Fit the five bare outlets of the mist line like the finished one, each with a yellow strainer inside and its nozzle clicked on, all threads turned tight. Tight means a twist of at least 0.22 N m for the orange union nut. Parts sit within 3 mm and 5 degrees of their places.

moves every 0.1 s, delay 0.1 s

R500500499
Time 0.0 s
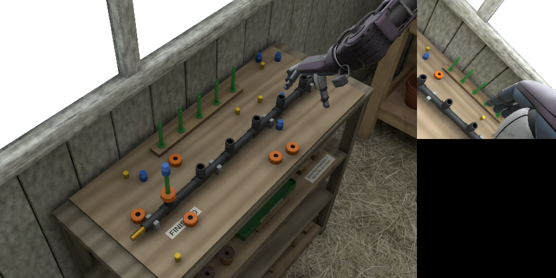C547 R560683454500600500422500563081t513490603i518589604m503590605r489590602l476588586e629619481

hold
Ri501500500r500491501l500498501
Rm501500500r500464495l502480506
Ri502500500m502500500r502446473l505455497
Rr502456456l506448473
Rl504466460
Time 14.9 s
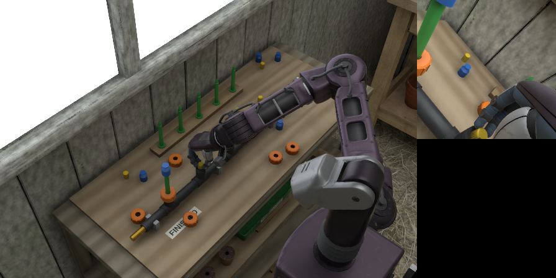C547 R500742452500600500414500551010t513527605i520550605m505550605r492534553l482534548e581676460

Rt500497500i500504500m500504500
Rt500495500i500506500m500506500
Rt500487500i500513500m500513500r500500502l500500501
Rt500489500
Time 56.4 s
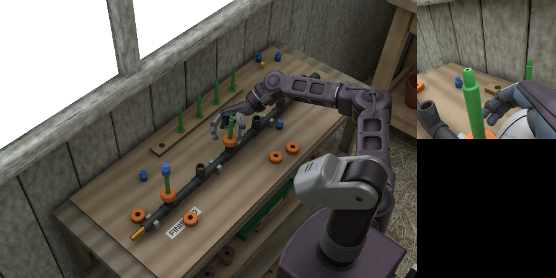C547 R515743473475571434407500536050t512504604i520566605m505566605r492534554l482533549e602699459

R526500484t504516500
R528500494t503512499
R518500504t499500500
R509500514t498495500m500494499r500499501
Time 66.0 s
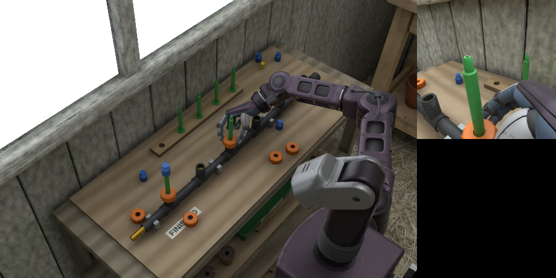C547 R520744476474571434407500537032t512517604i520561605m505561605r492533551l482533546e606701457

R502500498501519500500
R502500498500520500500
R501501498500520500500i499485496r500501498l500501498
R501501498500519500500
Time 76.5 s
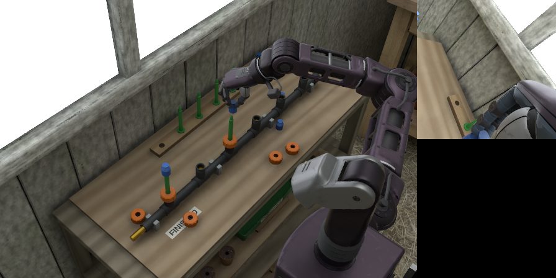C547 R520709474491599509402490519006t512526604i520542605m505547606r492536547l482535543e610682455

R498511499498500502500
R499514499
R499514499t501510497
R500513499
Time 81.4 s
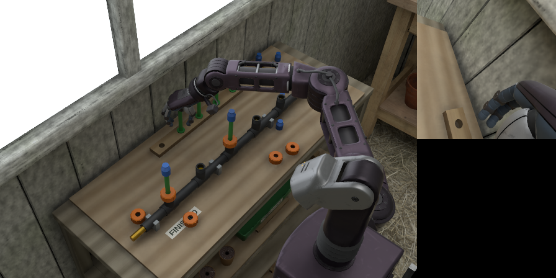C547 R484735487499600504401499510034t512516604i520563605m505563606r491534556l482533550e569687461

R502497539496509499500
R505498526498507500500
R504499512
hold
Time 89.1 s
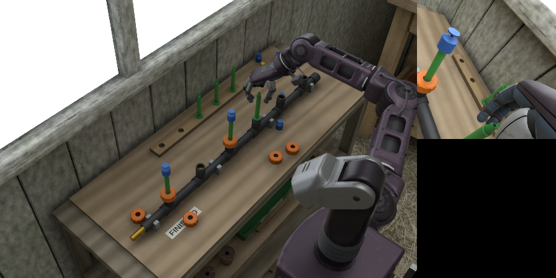C547 R540727498497600496402498519045t512511605i520569605m505568605r492534553l482533548e614690454

Rt500492500i500507500r500500502l500500501
Rl500500501
Rl500500501
hold
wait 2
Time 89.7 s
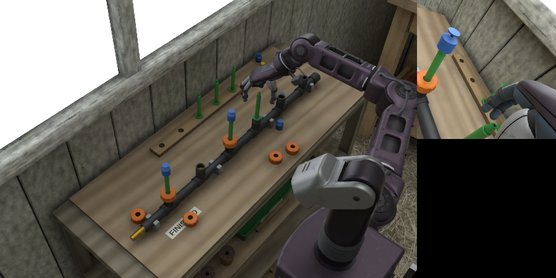C547 R540727498497600496402498519061t512503605i520576605m505576605r492534555l482533550e614690454

R499493499
R499480499
R492467499499499500500e489487504
R482460498497498500500e479481507
R468465496495496500500
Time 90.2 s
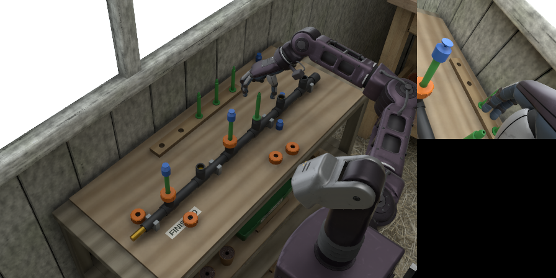C547 R537716498497600494402498518061t512503605i520576605m505576605r492534555l482533550e610686456

R457480493494494500500
R450496488492493501500
R448509482491493501500
R450514476491493501500
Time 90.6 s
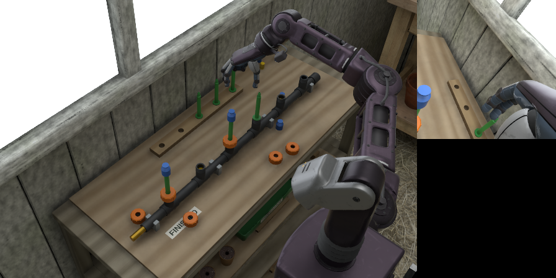C547 R521712494497599485401499511061t512503605i520576605m505576605r492534555l482533550e594682460

R452516471492493501500
R454515467491493501500e468504503
R456515465491493500500e467505502
R458514463491493500500e467506501
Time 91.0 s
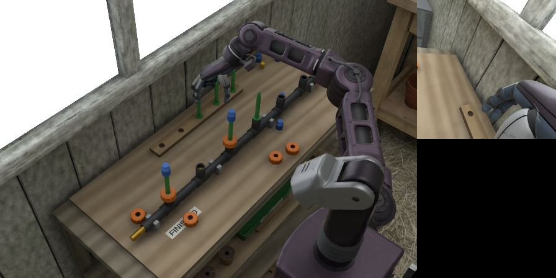C547 R503718483498596473400499501061t512503605i520576605m505576605r492534555l482533550e580683461

R459515461491492500500e467507499
R460514460491492500500
R461514459491493499500
R462515458491493499500
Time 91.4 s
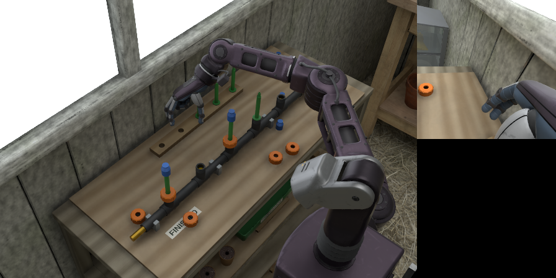C547 R487724468503592461400499491061t512503605i520576605m505576605r492534555l482533550e566687460

R464517457492493499500
R466520457492493499500e465514491
R467522457491493498500e462516488
R469526458491493498500e462518486
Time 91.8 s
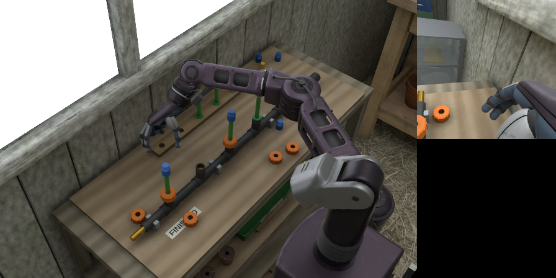C547 R473731451509587452402500482061t512503605i520576605m505576605r492534555l482533550e552692457

R471530459491493498500
R475535463492493498500
R479539467492493498500
R484539473494494498500
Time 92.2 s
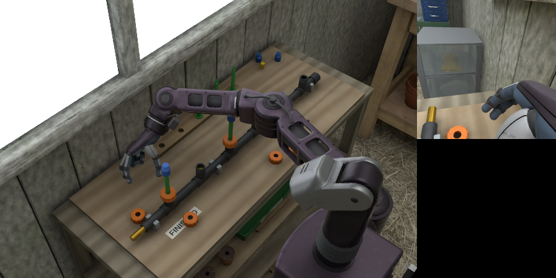C547 R462743436517580443404500472061t512503605i520576605m505576605r492534555l482533550e538703449

R489534480496496499500
R494524488
R498512494
hold
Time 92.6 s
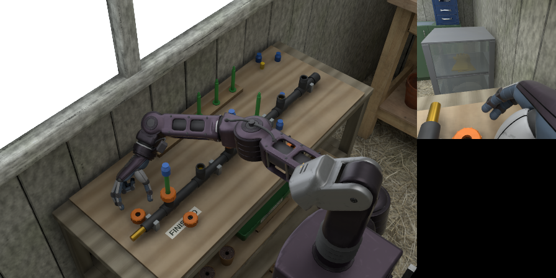C547 R459755429521577439406500467061t512503605i520576605m505576605r492534555l482533550e532710443

hold
hold
R502505494t500504500i500495500m500495500
R504511490
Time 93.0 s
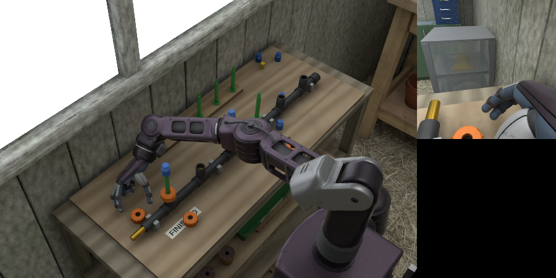C547 R459755429521577440406500467060t512503605i520576605m505575605r492534555l482533550e532710443

R505513488499501499500i500495500m500495500
R503510490t500504500i500495500m500495500e504504501
R502506493500500500500i500495500m500495500e502501501
R501503496t500504500i500495500m500495500e501499500
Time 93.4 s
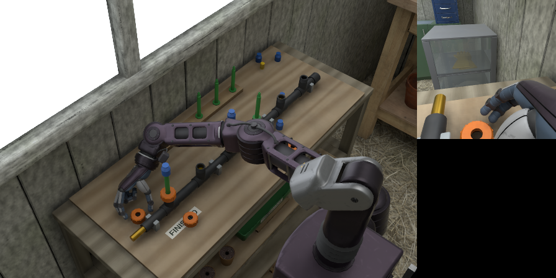C547 R460760425521576439405500468049t512507605i520569605m505569605r492534555l482533550e534712444

Rt500504500i500495500m500495500
Rt500504500i500495500
Rt500504500i500495500m500495500
Rt500504500i500495500m500495500
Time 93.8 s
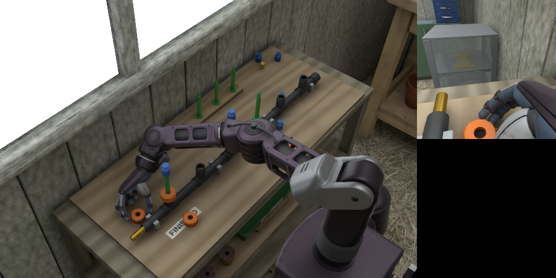C547 R460760425521577439405500468039t512512605i520563605m505564605r492534555l482533550e534712444

Rt500505500i500495500m500495500
Rt500500499i500499500m500495500
Rm500495500
Rt501504499i500497499m500499499
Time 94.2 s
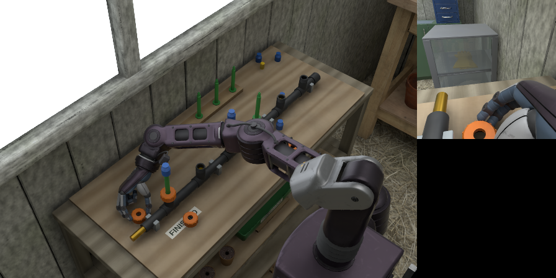C547 R460760425521576439405500468035t512513604i520561606m505561606r492534555l482533550e534712444

Rt501512499i499494499m500497499r500500499l500500499
R500498499t501517498i499492498m500495498r500500497l501500498
R500488502500502500500t501517497i499491498m500493498
R500475506500504500500t501511499i499493499m500495499l501500498
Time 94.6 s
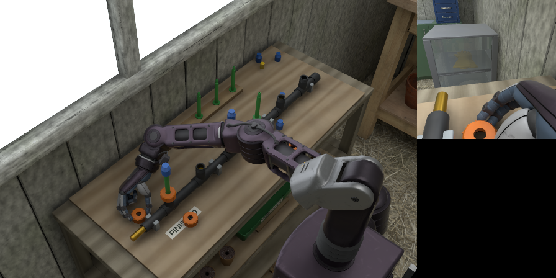C547 R460760425521576439405500468033t513515604i520560605m506561605r492534553l482533548e535711445

R504462515500509500500r500500498l500500498
R509455524500513500500r500500498
R516454531500515500500t501511498r500500498l500500498
R522456533500516500500
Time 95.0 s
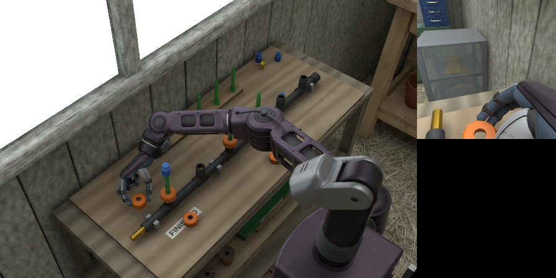C547 R462746432513576437402500480033t512514605i520559606m506560605r492534551l482533546e545702453

R528459532500516500500r500500498l500501498
R532461532500516500500
R534464532500515500500
R536466532500516500500r500501498l500501499
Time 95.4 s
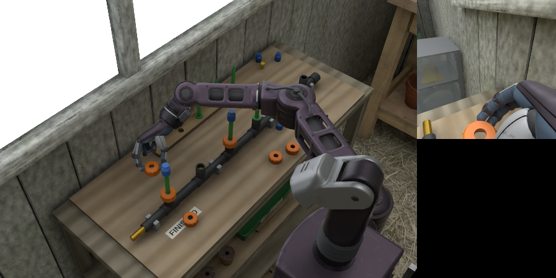C547 R472730446499577436400500502033t512514604i520559606m506560605r492534549l482534544e563694460

R538469531500515500500
R540470532500516500500l500501499
R542472532500516500500r499501499e547485500
R543473532500516500500
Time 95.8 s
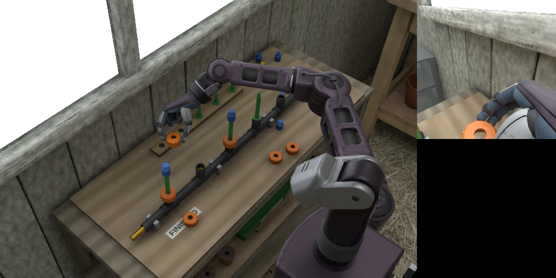C547 R487718459485577438403500524033t512514604i520559606m506560605r492535547l482535543e582688462

R543476531500515500500
R544477532500515500500
R545480531500515499500
R546481531500516499500
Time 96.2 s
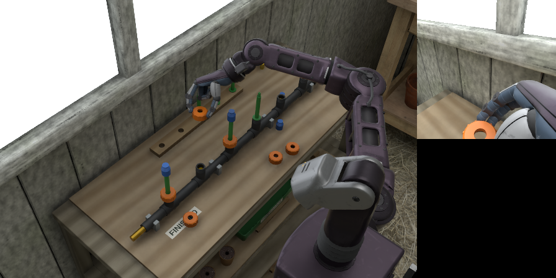C547 R504709472471576442410500544033t512514604i520559606m506560605r491535547l482535543e599686459

R547485531500516499500
R548488532500516500500
R548493532501516500500
R547499530501515500500
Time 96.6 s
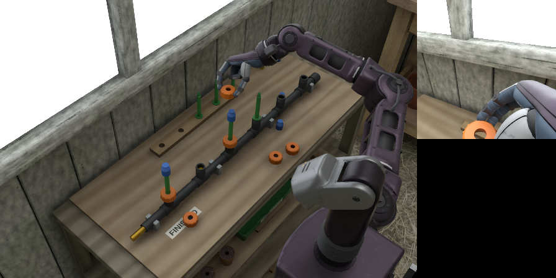C547 R522703485460576449422500562033t512514604i520559606m506560605r491535547l482535543e612688455

R543510527500515500500
R538521523500513500500
R526527516500509499500
R513527508
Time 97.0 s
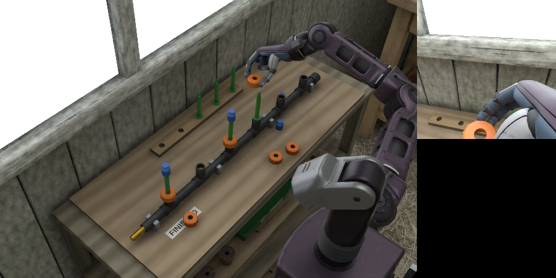C547 R538708496451576458435500576033t512514604i520559606m506560605r491535547l482535543e621691450

R503518502
R500508500500501500500
hold
hold
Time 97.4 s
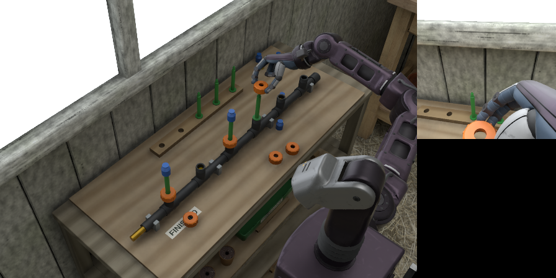C547 R540714498450577459437500578033t512514604i520559606m506560605r491535547l482535543e622692450

hold
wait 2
R498499498
hold
hold
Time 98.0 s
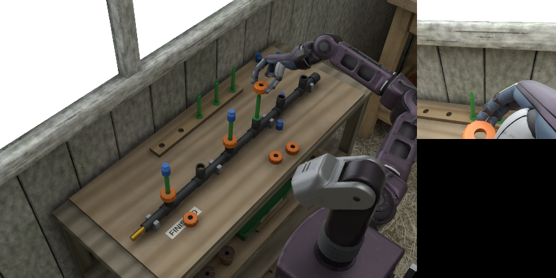C547 R540714498450576459437500578033t512514604i520559606m506560605r491535547l482535543e622692450

hold
R499509499502500498500
R498520499503500497500
R498527499503500497500
R499528499
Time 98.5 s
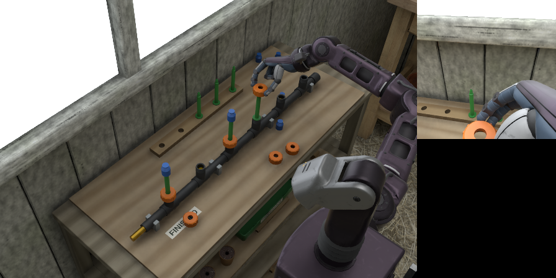C547 R540719498452579461437500578033t512514604i520559606m506560605r491535547l482535543e622693450

R500530499
R500533499
R500534499
R499533499
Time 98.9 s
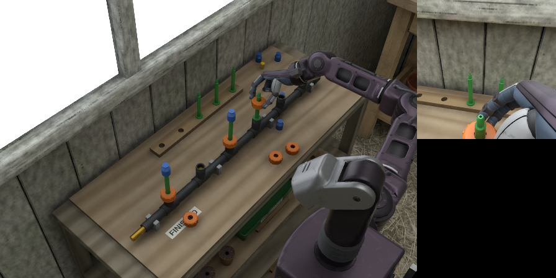C547 R540732498452579462437500578033t512514604i520559606m506560605r491535547l482535543e623695450

R499528499
R499520499
R500510499
hold
